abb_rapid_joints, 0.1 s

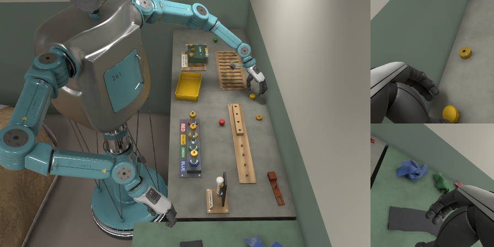R joints 87 67 -106 103 51 -43 55, 509 -360 202, 0 0 -100, 100 0 0, 42, tips 15 18 124, 24 75 126, 7 76 125. L joints 53 61 -84 50 128 -24 -48, 490 543 59, 0 1 -100, -99 14 0, 43, tips 15 -17 124, 24 -76 126, 6 -76 125. Torso joints 420. Base. Camera 843 -773 1139, -36 61 -71, 87 50 -1
T_ROB_R: MoveAbsJ [87.2,67.2,-106.1,102.5,51.0,-43.3,55.5], vmax, fine, tool0;
T_ROB_R: g_MoveTo 42.1;
T_ROB_R: Set_thumb [14.7,18.4,124.1];
T_ROB_R: Set_index [24.1,75.2,125.5];
T_ROB_R: Set_middle [6.6,75.7,124.9];
T_ROB_L: MoveAbsJ [52.8,60.9,-83.9,50.0,127.6,-23.6,-48.3], vmax, fine, tool0;
T_ROB_L: g_MoveTo 43.4;
T_ROB_L: Set_thumb [15.3,-17.4,124.2];
T_ROB_L: Set_index [23.9,-75.8,125.8];
T_ROB_L: Set_middle [6.4,-75.9,125.2];
Set_torso [419.9];
Set_base [0.0,0.0,0.0];

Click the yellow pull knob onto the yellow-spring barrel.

T_ROB_R: g_MoveTo 42.2;
T_ROB_R: Set_thumb [14.8,18.4,124.1];
T_ROB_R: Set_middle [6.6,75.6,125.0];
T_ROB_L: MoveAbsJ [51.2,60.1,-82.6,49.0,128.4,-23.3,-49.9], vmax, fine, tool0;
T_ROB_L: g_MoveTo 39.5;
T_ROB_L: Set_thumb [15.3,-20.4,124.2];
T_ROB_L: Set_index [23.9,-71.8,125.8];
T_ROB_L: Set_middle [6.4,-72.9,125.2];
Set_base [-0.1,0.0,0.0];
